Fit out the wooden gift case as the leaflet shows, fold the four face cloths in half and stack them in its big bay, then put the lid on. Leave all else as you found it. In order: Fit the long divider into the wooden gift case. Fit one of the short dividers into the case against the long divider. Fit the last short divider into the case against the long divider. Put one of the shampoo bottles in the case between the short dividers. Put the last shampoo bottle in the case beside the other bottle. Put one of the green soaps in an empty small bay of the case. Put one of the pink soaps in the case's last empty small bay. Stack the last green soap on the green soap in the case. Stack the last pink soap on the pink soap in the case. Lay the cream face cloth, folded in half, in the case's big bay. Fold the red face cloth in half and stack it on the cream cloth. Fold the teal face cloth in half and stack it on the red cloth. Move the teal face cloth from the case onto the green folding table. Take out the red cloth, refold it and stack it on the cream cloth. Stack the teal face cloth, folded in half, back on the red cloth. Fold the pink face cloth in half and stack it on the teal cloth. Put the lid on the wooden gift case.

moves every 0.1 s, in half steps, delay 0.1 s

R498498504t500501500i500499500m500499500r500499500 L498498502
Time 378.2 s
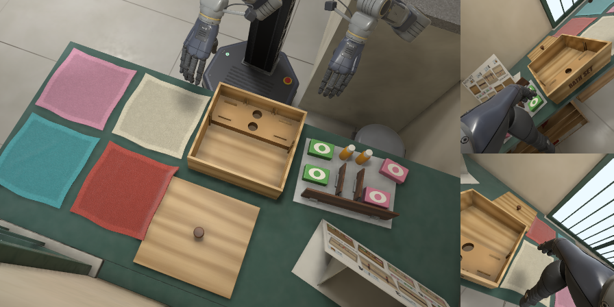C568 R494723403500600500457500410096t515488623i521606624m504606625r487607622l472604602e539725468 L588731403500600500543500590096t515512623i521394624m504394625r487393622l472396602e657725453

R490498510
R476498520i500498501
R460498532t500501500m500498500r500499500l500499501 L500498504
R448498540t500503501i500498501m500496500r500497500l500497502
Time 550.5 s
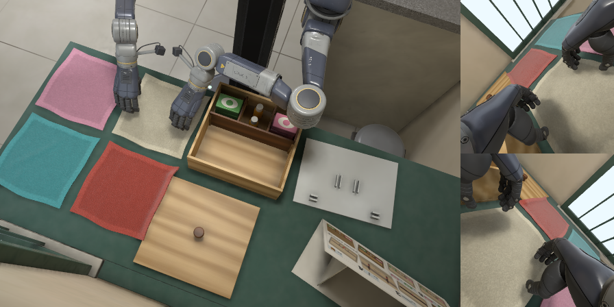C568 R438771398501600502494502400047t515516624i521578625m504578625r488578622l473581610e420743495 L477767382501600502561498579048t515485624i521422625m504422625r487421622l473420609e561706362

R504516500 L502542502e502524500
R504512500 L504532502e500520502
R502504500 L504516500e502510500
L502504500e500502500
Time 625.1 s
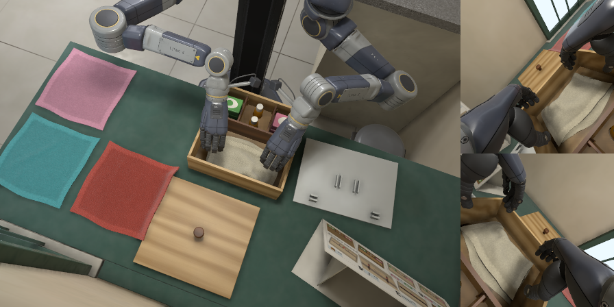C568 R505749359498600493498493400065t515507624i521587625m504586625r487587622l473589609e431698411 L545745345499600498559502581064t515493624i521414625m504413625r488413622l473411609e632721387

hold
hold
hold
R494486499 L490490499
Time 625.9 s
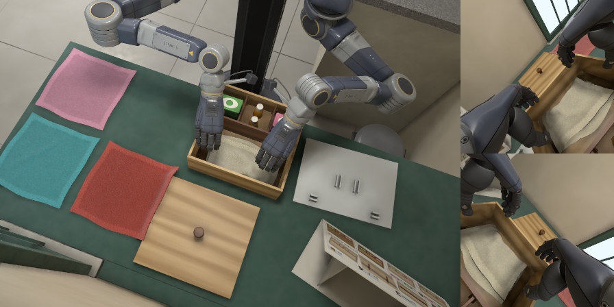C568 R501742357499600497497497400065t515507624i521587625m504586625r487587622l473589609e428694414 L539741343499600498559502580064t515493624i521414625m504413625r488413622l473411609e627718381

R444476492502500498500 L434490493
R432488493 L426496495500502500500e442478454
R424496494 L422500496
R420502498 L420500496
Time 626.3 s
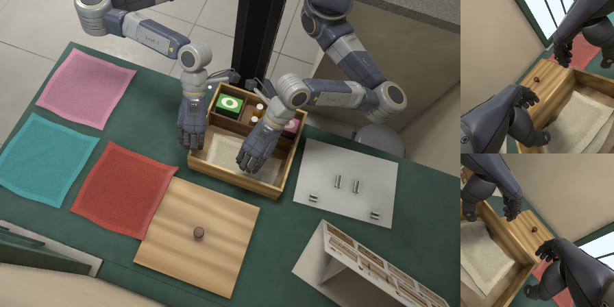C568 R487739355500600498497498400065t515507624i521587625m504586625r487587622l473589609e419695423 L524740341500600498560502580064t515493624i521414625m504413625r488413622l473411609e614713371

R418502498 L418502498500502500500
R418500496e467510553 L418500496
R420500494 L420500496498502500500e424486472
R420500496 L420500496e426486479
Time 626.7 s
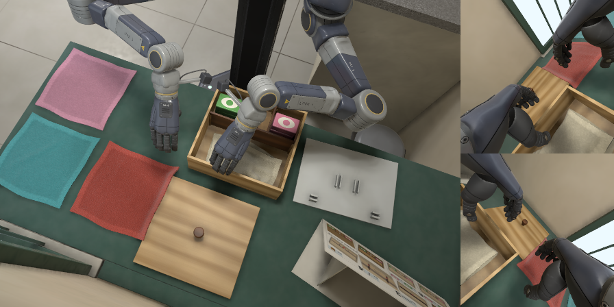C568 R469740354500600498497498400065t515507624i521587625m504586625r487587622l473589609e411697435 L506740340500600498562501579064t515493624i521414625m504413625r488413622l473411609e598710363

R420500496 L420500496498502502500e427486483
R418502496 L422502496
R420502494 L422500494500502502500
R420500494 L420500494
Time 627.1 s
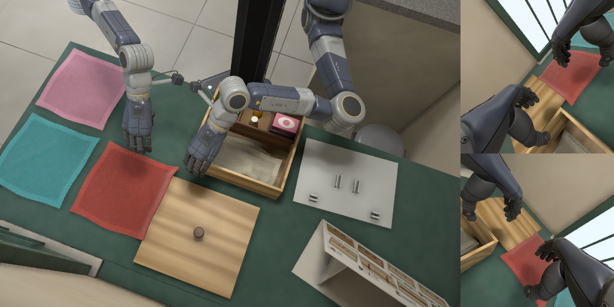C568 R451740352500600498497498400065t515507624i521587625m504586625r487587622l473589609e407701445 L488741339500600498563501578064t515493624i521414625m504413625r488413622l473411609e582708360

R422504496500500502500e489512527 L422504496500502500500
R428510497e492508523 L430510497
R436518496 L438518496498502502500
R448528495500500500500 L450530495
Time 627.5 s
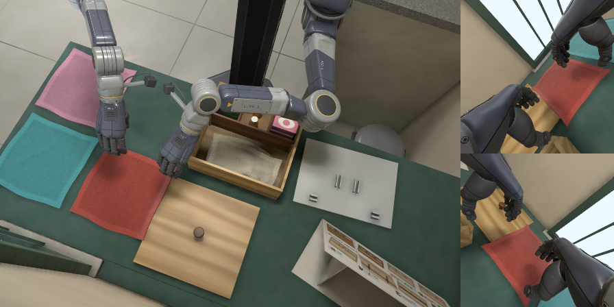C568 R434743351500600498497498400065t515507624i521587625m504586625r487587622l473589609e405704451 L472743337500600498564501577064t515493624i521414625m504413625r488413622l473411609e566708361

R460536496 L458538496
R470546497 L470546497e471516507
R476554498 L478552498e481518506
R484558498 L486558499
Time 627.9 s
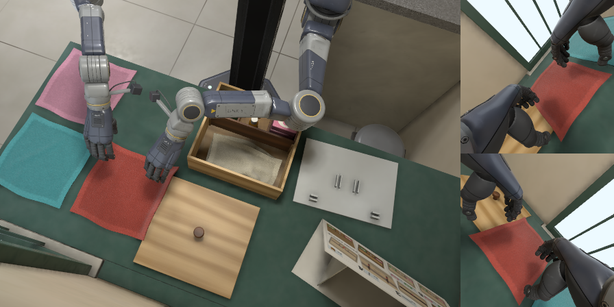C568 R427753350500600498497498400065t515507624i521587625m504586625r487587622l473589609e405710452 L464753336500600498564501577064t515493624i521414625m504413625r488413622l473411609e560711363

R492558499e504530500 L492560499
R494556497e504524498 L494554499
R494552499 L496550500
R496544500 L496546500500502500500
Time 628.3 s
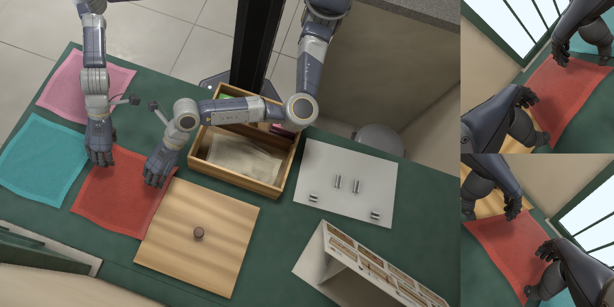C568 R424766350500600498497498400065t515507624i521587625m504586625r487587622l473589609e406717453 L462766336500600498564501577064t515493624i521414625m504413625r488413622l473411609e558718364

R496538500 L496538498
R498532500 L498532500
R500524500 L498526500
R500514500 L500514500
